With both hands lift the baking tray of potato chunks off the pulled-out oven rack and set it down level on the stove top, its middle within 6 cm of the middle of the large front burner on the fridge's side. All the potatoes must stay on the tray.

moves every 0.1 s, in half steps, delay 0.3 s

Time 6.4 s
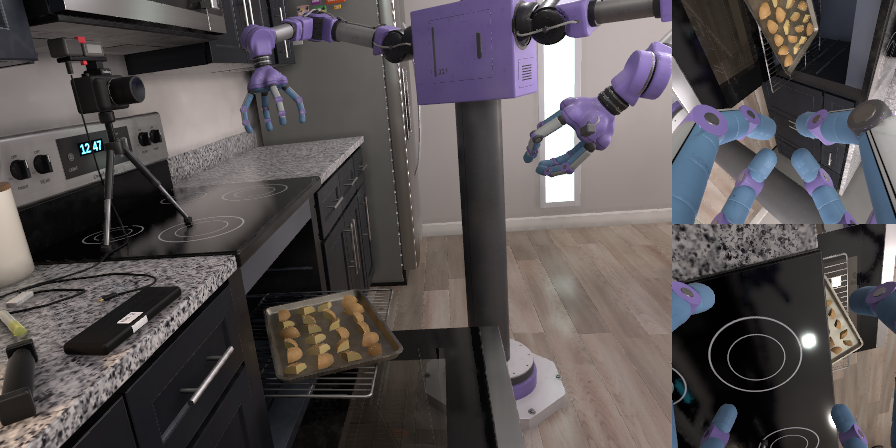C516 R448534673510598486536483408161t500407679i587500679m500587679r413500679 L610566540434561543425453452038t500531678i527500677m500473677r473500677

R558540452473500473500t500509500i488500500m500488500r512500500 L490532510524470509500
R559544454475500473500t500509500i488500500m500488500r512500500 L490532506524470509500
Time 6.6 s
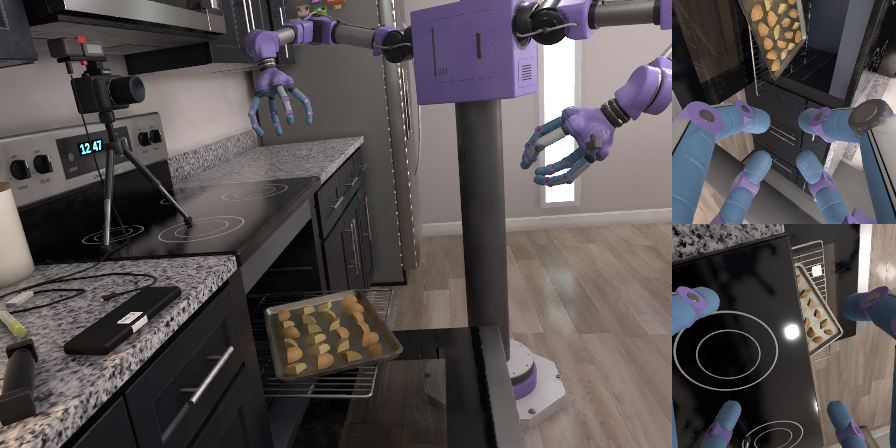C516 R456537666518596477533473410148t500412679i580500679m500580679r420500679 L608569541428555542432456441045t500533679i532500679m500468679r468500679

R555548458473500475500t500509500i488500500m500488500r512500500 L490532506524470509500
R555548460473500477500t500510500i488500500m500488500r512500500 L490530506524470511500
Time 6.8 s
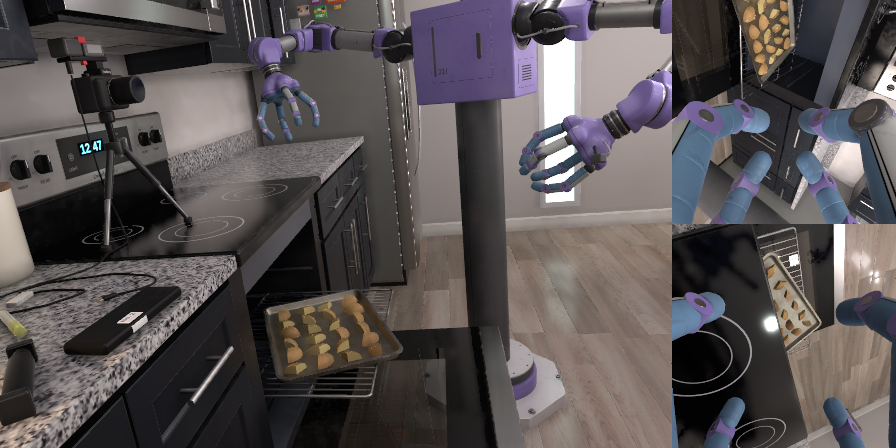C516 R462540660526591468530461413136t500418679i574500679m500574679r426500679 L607572542422549539440460431045t500533679i532500679m500468679r468500679

R555548462471502477500t500512500i488500500m500488500r512500500 L492530506522470509500
R555548464473502477500t500512500i488500500m500488500r512500500 L492530506522470507500
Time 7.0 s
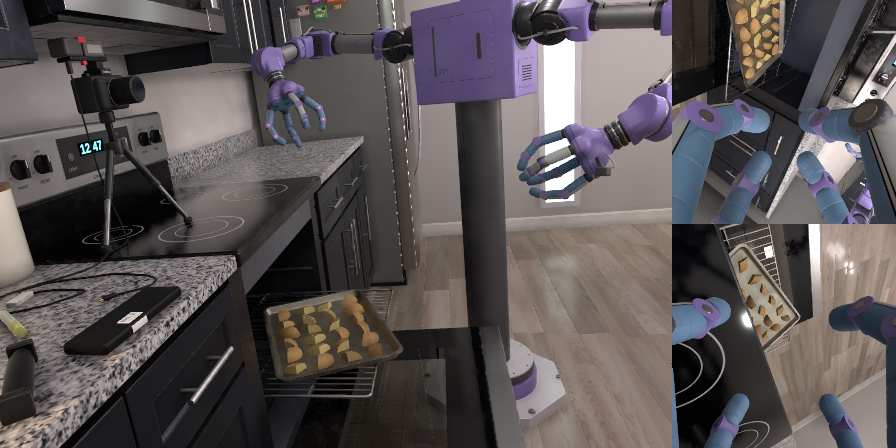C516 R469544655535585460526451417122t500424679i566500679m500566679r434500679 L606576543417543535449465421045t500533679i532500679m500468679r468500679

R553544468473504479500t500512500i487500500m500487500r513500500 L494528504522470507500
R551540472473506481500t500512500i487500500m500487500r513500500 L496526502522472507500
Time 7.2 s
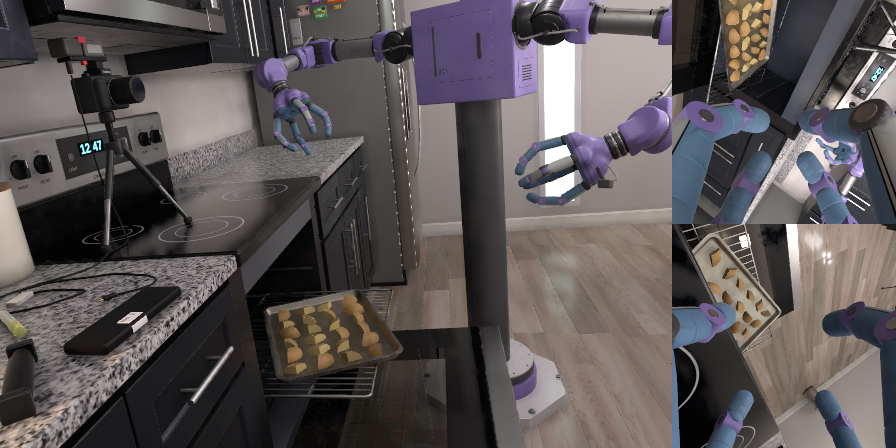C516 R475549651542578453521441422109t500430679i559500679m500559679r441500679 L605578543411536529460471413045t500533679i532500679m500468679r468500679

R549538476473510483500t500512500i487500500m500487500r513500500 L496526500522472507500
R547536478473512485500t500512500i489500500m500489500r511500500 L496526502522470507500
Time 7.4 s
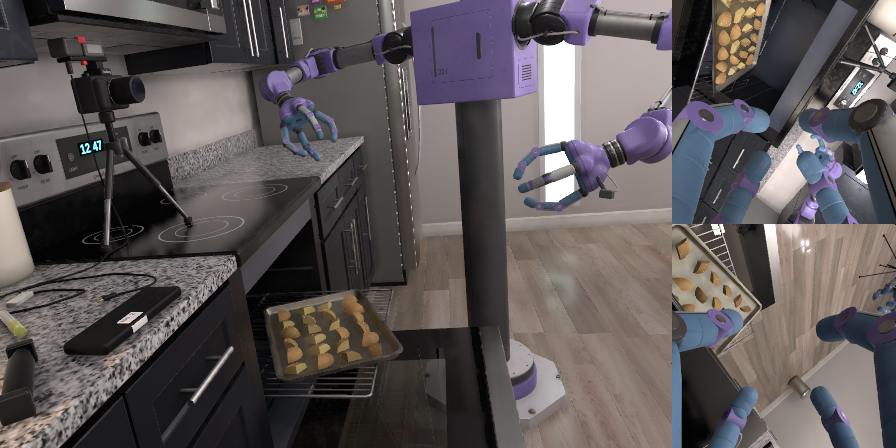C516 R481554647547569445515432428094t500438679i552500679m500552679r448500679 L604581544408532522470477407045t500533679i532500679m500468679r468500679

R545534478474514487500t500513500i494500500m500494500r506500500 L498526502522470507500
R543530481472518487500t500513500i496500500m500496500r504500500 L498526500522470507500
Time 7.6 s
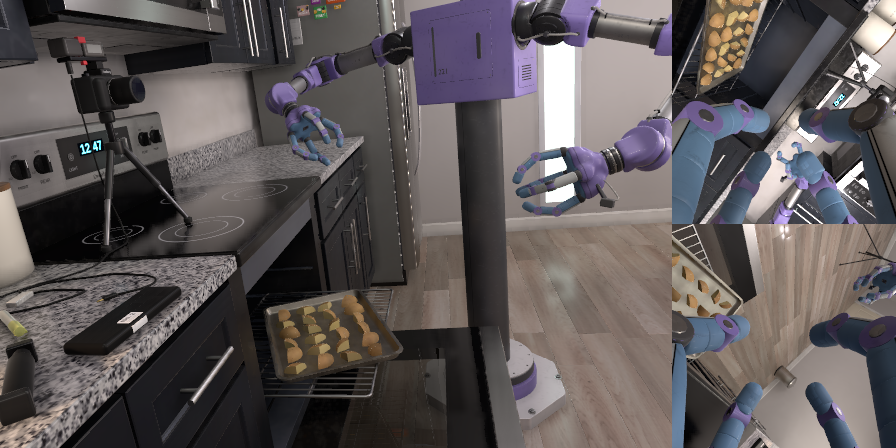C516 R487558644551559438509425435078t500446679i544500679m500544679r456500679 L603584544405527515481485403045t500533679i532500679m500468679r468500679

R539528483474522489500t500504498i492500497m500492497r508500497 L498526500522468505500
R534526485478524491500t500501500i499500500m500499500r501500500 L500528500522468505500
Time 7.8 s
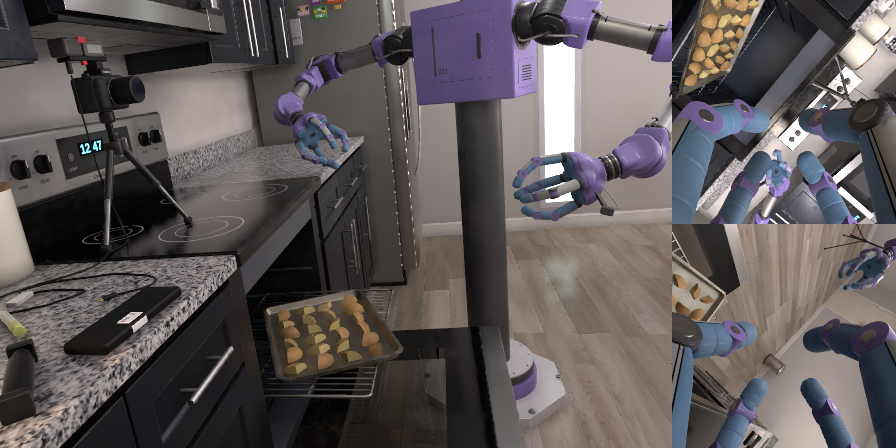C516 R492561641552550431502418442063t500454679i537500679m500537679r463500679 L603586543403524507491492401045t500533679i532500679m500468679r468500679

R528522487480526493500t500505498i494500497m500494497r506500497 L500526500522468505500
R524522491482528493500t500513496i486500493m500486493r514500493 L500526498522470505500
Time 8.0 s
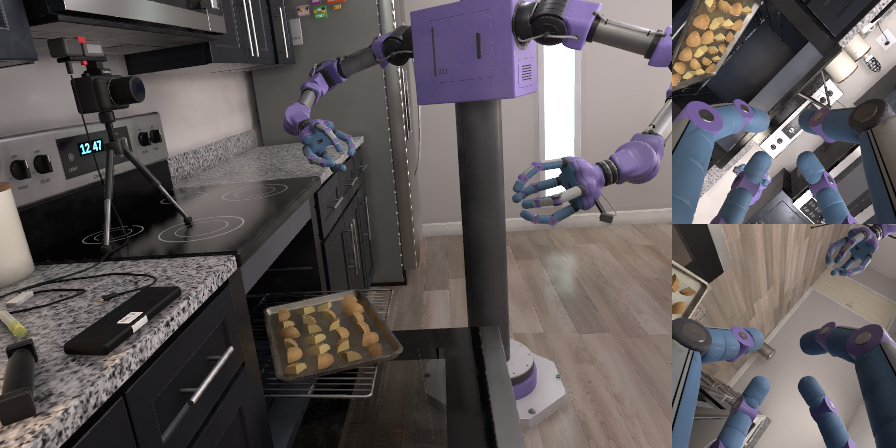C516 R497564638550540423494413451052t500462679i534500679m500534679r466500679 L603589543402521498502500400045t500533679i532500679m500468679r468500679

R518522495484530495500t500500501i503500501m500503501r497500501 L502528498524470505500
R512522498488532496500t500497502 L502528498524470505500
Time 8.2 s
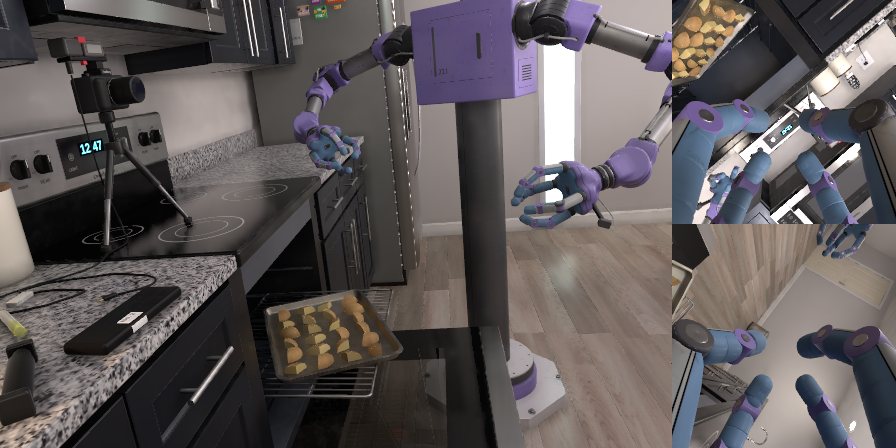C516 R500566637544531416487409460047t500463678i530500678m500530678r470500678 L603592543403520488514509401045t500533679i532500679m500468679r468500679

R508522502492534498500 L502528500524468505500
R504524504496534500500 L500528500524470503500
